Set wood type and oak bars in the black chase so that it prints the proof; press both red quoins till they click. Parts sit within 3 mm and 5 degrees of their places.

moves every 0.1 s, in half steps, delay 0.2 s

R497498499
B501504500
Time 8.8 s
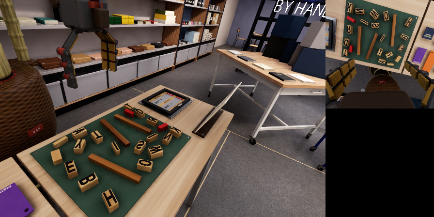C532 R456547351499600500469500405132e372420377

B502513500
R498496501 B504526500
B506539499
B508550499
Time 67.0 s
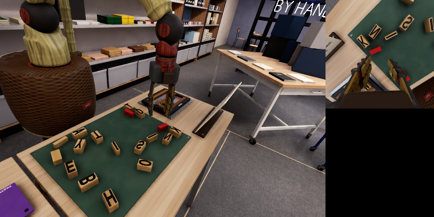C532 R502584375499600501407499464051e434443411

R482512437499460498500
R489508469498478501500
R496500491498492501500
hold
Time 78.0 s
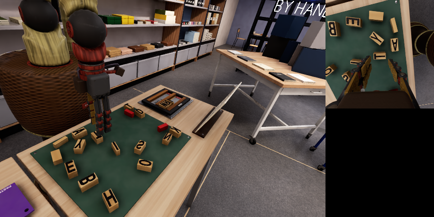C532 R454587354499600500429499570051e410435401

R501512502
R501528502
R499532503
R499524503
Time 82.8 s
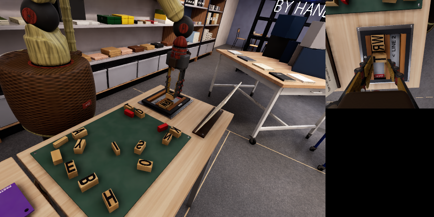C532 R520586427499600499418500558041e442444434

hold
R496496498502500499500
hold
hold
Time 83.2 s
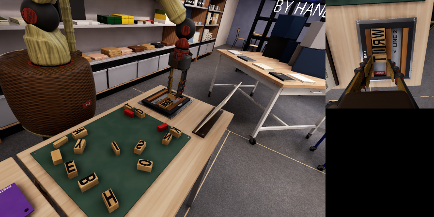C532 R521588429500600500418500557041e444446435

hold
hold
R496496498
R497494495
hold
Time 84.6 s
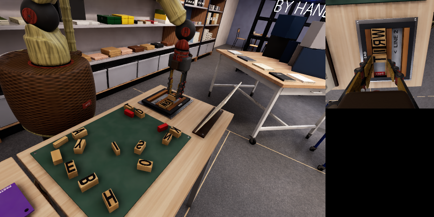C532 R522589429500600500418499557041e445447435

R495508496
R495508496
R495506496
R496504493
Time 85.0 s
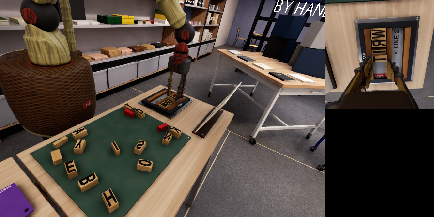C532 R521592428500600500418499557041e446448434

R493502490
R491500489
R492498491
R494498494
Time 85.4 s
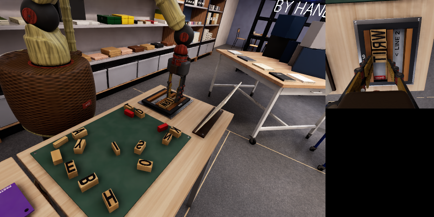C532 R521594427500600500418499557041e447449434

R498500497
hold
R499498498499500498510
R496496498499500498506
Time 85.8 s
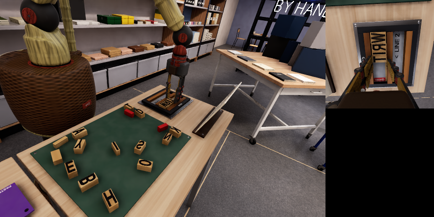C532 R520594426500600500418500557041e447449433

hold
hold
hold
hold
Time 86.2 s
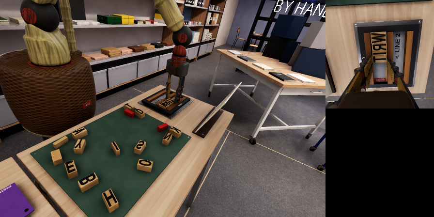C532 R520594426500600500418500557041e446449433

hold
hold
R497478499
R493462493500502500504
R471456457500504500500
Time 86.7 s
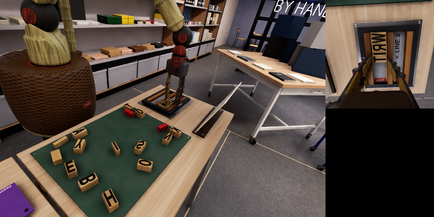C532 R520594426500600500418500557047e446448433

R443464418501506502500
R429474396500508500500
R427482393500510500500
R425490394500510500500
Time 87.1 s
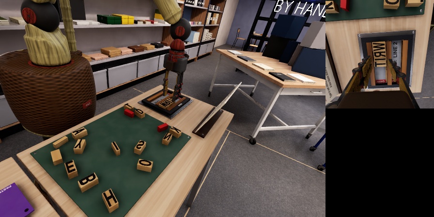C532 R514587418500600500419500559049e440444430

R428492394499508503500
R428494394499508503500
R429494393498508501500
R425494391498510501500
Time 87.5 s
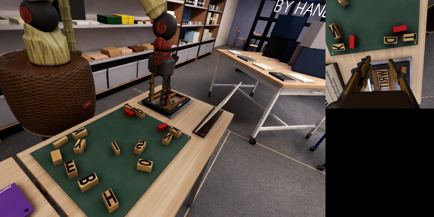C532 R497585393500600501424500565051e429438417

R424494392498510501500
R427498393498508501500
R428500394498508501500
R428500394498508501500
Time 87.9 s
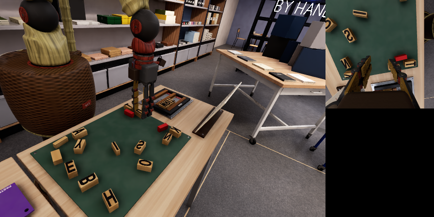C532 R484584374500600501428499570051e423437410

R428500394498510501500
R428502394497510502500
R428502394497508502500
R428504394498508501500
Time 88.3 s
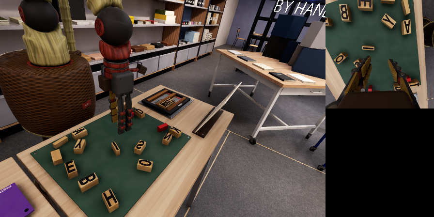C532 R467584349501600501434499575051e415438397

R430506398498508501500
R441510414498508501500
R456510438
R477506469497502502500
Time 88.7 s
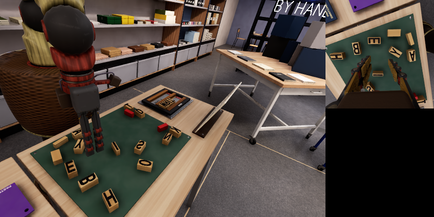C532 R454585330500600502438499578051e411441388

R493500493
hold
hold
hold
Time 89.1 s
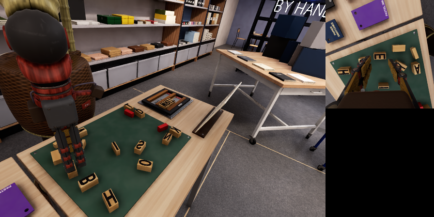C532 R448587321500600501440499580051e409443383

hold
R499498503
hold
hold
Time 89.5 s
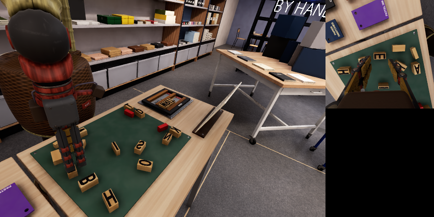C532 R448587321499600500439499580051e409443383

hold
R499512503
R499528503
R498532504
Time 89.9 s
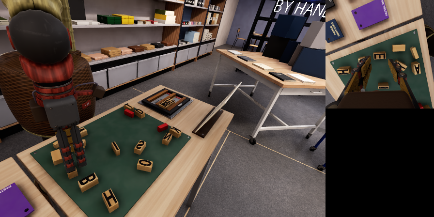C532 R448587321499600500439499580051e409443383

R499522503
R499512503
R499504503
hold
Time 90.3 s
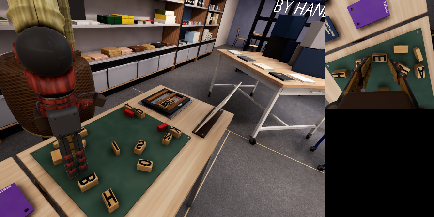C532 R448594321499600501439499580051e411446381

R498498501
R498498501500500500487
hold
hold
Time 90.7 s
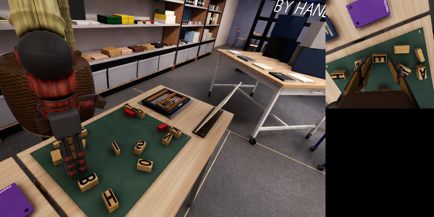C532 R448595321499600500439499580051e411447380

hold
hold
hold
hold
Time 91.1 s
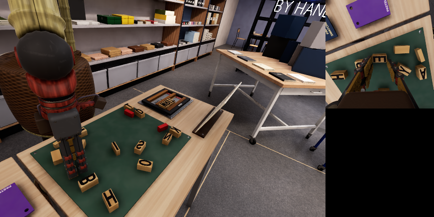C532 R448595321499600500439499580041e411447380

R499496503500500500496
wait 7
R498496504
hold
hold
hold
R499478503
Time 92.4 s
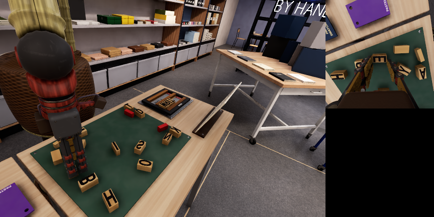C532 R448595321499600501439499580041e411447380

R503462508
R517450529500498500500
R534454559500496500500
R554464584500494500500
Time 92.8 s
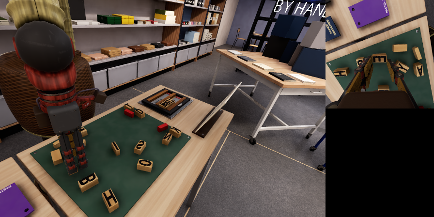C532 R449590322500600500439499579041e410445382

R566478600500492500500
R570488605502490499500
R567492605502492499500
R567494605502492499500
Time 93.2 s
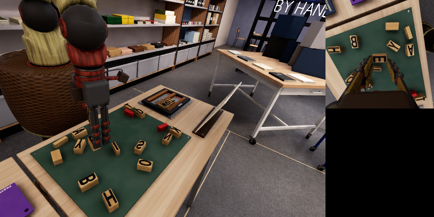C532 R463584343499600499435500576041e414438396

R568494606502492499500
R568494606503492498500
R568496606503492498500
R568496606502490499500
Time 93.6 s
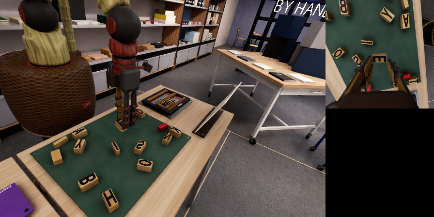C532 R476583361499600499431500572041e418437404

R568498606502490499500
R568498606502492499500
R567500605502492499500
R568500603502492499500
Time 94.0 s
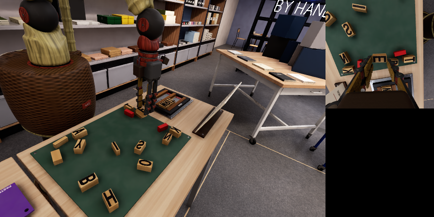C532 R490583383499600499426500568041e425437414

R568502603503492498500
R570502602503492498500
R568504603502492499500
R568506603502490499500
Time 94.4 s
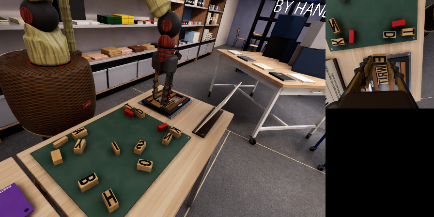C532 R507584408499600500422500563041e435440426

R566510600502490499500
R554514582
R539514558502496496500
R519510528
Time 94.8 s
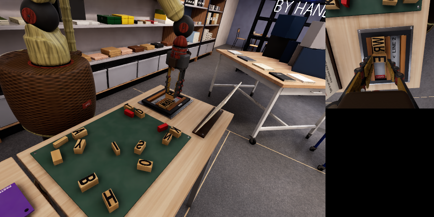C532 R520586426499600499419499558041e442444433

hold
hold
R497496499
R498498501
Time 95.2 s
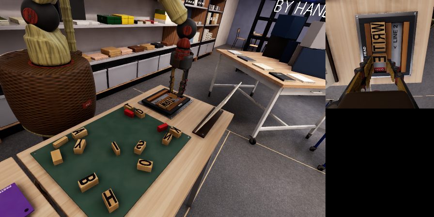C532 R524588432500600500418500557041e445447436

R499502498
R498506497
R498508497
R496508498500500500500
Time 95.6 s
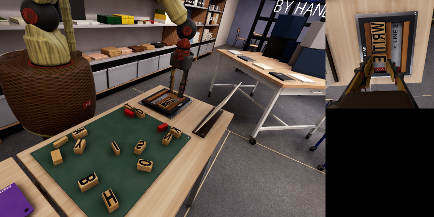C532 R524588432500600500418500557041e446447436

R496508498
R496508498
R498508497
R497508495500500500500
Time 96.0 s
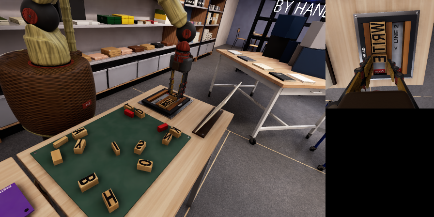C532 R523591432500600500418500557041e447449436

R495508496
R496508498
R497506499
hold
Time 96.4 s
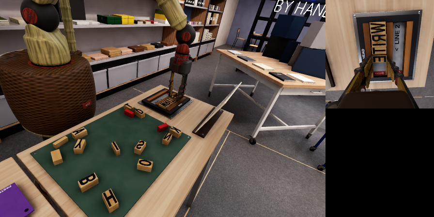C532 R523593431500600500418500557041e448450436

R497496499500500500510
R497496499500500500506
hold
hold
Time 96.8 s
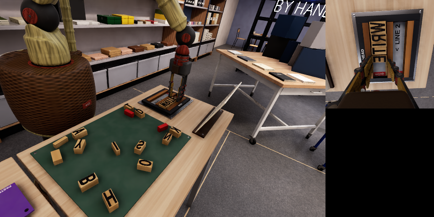C532 R523594431500600500418500557041e448451436

hold
hold
hold
hold
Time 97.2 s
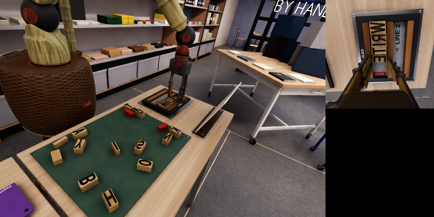C532 R523594431500600500418500557047e448451436

hold
hold
R497496495
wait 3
R496478498
R489460491500496500500
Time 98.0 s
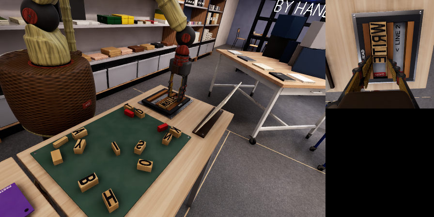C532 R523594431500600500418500557047e448451436

R459454463500480500500
R421464432500462500500
R400474415500454500500
R398482411500452500500
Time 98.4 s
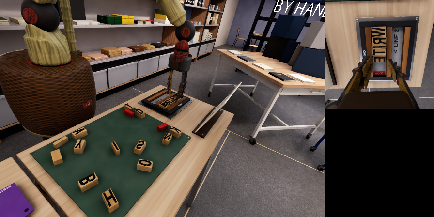C532 R518588426500600500413500549047e440444433

R399490413499452503500
R402492414499450503500
R401494412498450501500
R398494411498450501500
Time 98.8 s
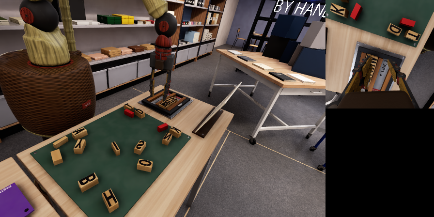C532 R497585408500600500401500516047e427437425

R398494411498452501500
R398496411499452503500
R400498410498450504500
R400498410497450502500
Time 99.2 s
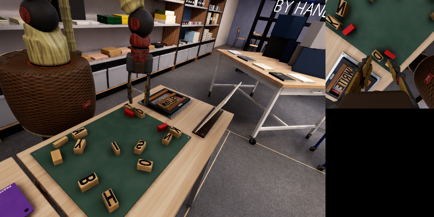C532 R479584392500600501401501485047e418433419

R401498412498452501500
R399500413498452501500
R399502413497450502500
R399504413497450502500
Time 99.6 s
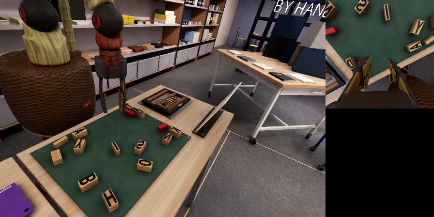C532 R455584372500600501415501448047e406431411

R399504413498452504500
R403506415498454504500
R419510429498460504500
R439512447498470501500
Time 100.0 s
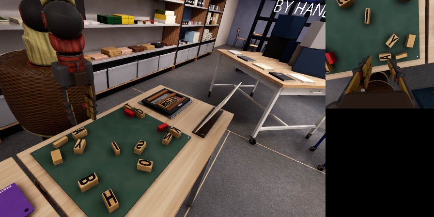C532 R437585356500600501435501424047e400431405

R467506472498484501500
R487500492497494502500
hold
hold
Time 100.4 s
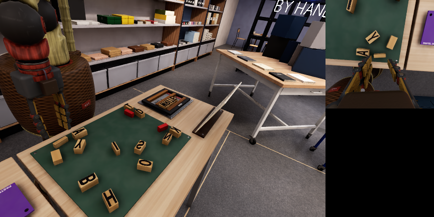C532 R424587345500600501453501412047e395433398

hold
hold
R499498503
hold
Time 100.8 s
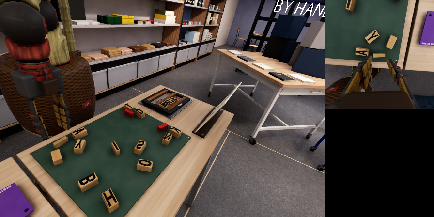C532 R424587345499600500454499411047e396433398

hold
hold
R498514501
R498530501
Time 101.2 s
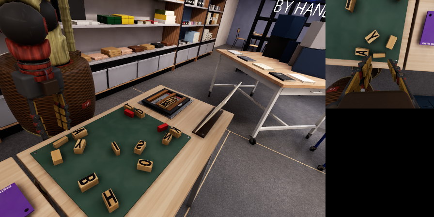C532 R424587345499600500454499411047e396433398

R498536501
R498526501
R498516504500502500500
R499506503500502500492
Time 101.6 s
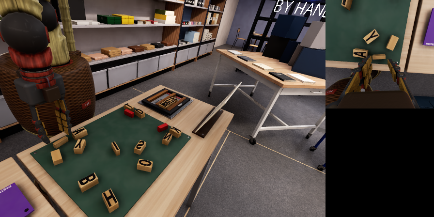C532 R424593344499600500454499411047e398436395

R499500503
R499498503
hold
R499496503
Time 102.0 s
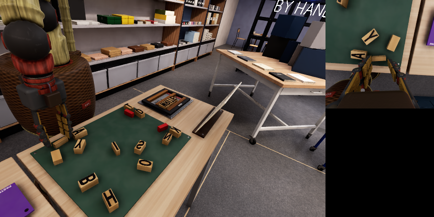C532 R424596345499600500453500412047e399437393

hold
hold
hold
hold
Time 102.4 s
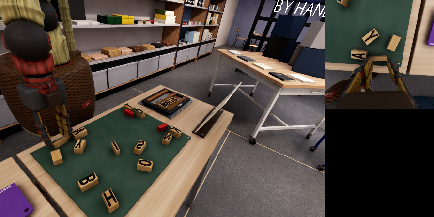C532 R424595345499600500453500412041e399437393

hold
hold
R499496503
R501496504
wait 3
R497486502
R497474502
R499462503
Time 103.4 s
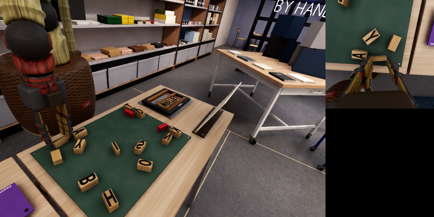C532 R424595345499600500453500412041e399437393

R502458506
R519462521500508500500
R541470540500520500500
R568480563500532500500
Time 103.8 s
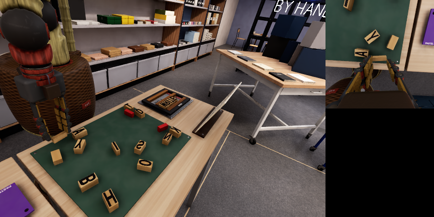C532 R424589345499600500453499412041e396434397

R586484580502540499500
R593488590502546499500
R594490591501546497500
R594492591501546497500
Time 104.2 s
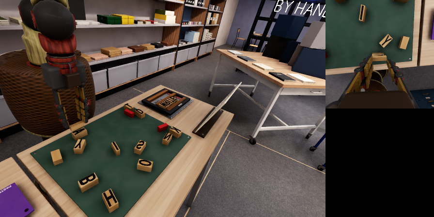C532 R437585357499600500436499424041e400431405

R596492590501546497500
R596494590503548498500
R596496590503548498500
R596498590503546498500
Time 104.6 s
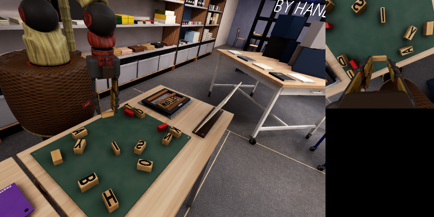C532 R458583375499600499414498449041e408430414

R596498590501546497500
R597498589501546497500
R596500587502546496500
R596502587502546496500
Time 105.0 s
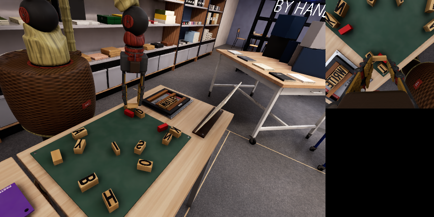C532 R478583393498600499402498481041e418433421

R595502589503548498500
R595502589503548498500
R596504587502546496500
R595508586501546497500
